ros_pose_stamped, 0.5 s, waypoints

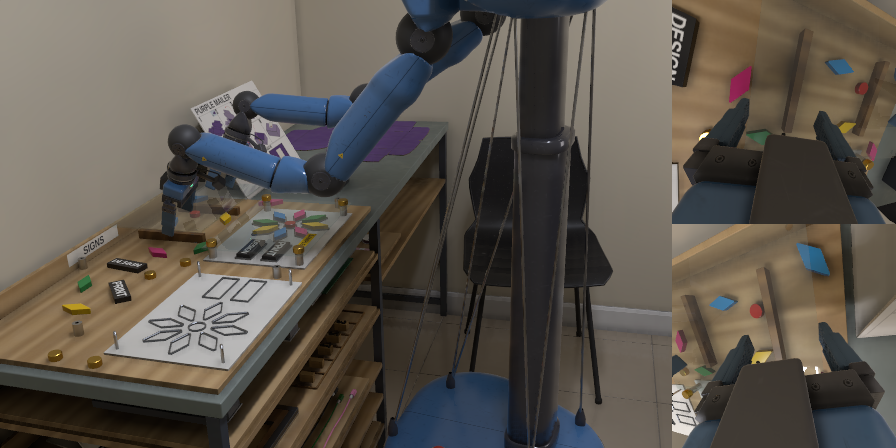R 726 55 906, 31 28 -91, 12 -96 -25, 94. L 672 322 906, 36 -19 -91, 13 -96 25, 94. Base. Camera -469 1747 1533, 42 -84 -35, -90 -43 -5
right_pose: {position: {x: 0.7264, y: 0.0552, z: 0.9056}, orientation: {x: -0.977, y: -0.037, z: -0.162, w: 0.135}}
right_gripper: {position: 0.0940}
left_pose: {position: {x: 0.6718, y: 0.3219, z: 0.9062}, orientation: {x: 0.974, y: 0.088, z: 0.176, w: 0.112}}
left_gripper: {position: 0.0940}
base: {forward: 0.0000, left: 0.0000, turn_left: 0.000}

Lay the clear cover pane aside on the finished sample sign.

right_pose: {position: {x: 0.6548, y: 0.0638, z: 0.9132}, orientation: {x: -0.975, y: -0.035, z: -0.163, w: 0.146}}
left_pose: {position: {x: 0.6033, y: 0.3124, z: 0.9144}, orientation: {x: 0.972, y: 0.089, z: 0.179, w: 0.125}}
base: {forward: 0.0002, left: -0.0002, turn_left: -0.001}
